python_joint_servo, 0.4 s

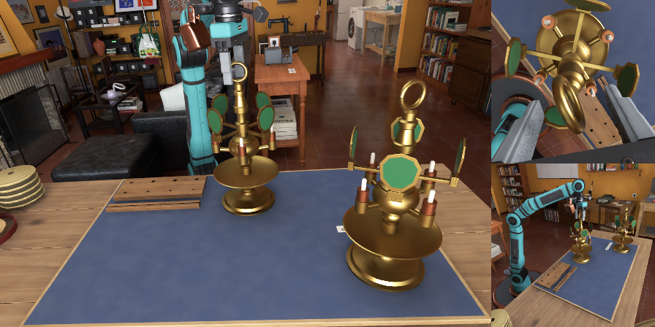R joints -37 7 64 0 110 131, 552 376 1225, 0 0 -100, 100 -7 0, 64. Base. Camera 1294 641 1405, -83 -29 -47, -28 96 -8
arm.servo_j([-0.654, 0.116, 1.112, 0.000, 1.912, 2.295])
arm.gripper.move(0.064)
base.move(0.000, 0.000, 0.000)

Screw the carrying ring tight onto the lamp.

arm.servo_j([-0.582, 0.028, 1.198, -0.005, 1.908, 2.220])
arm.gripper.move(0.110)
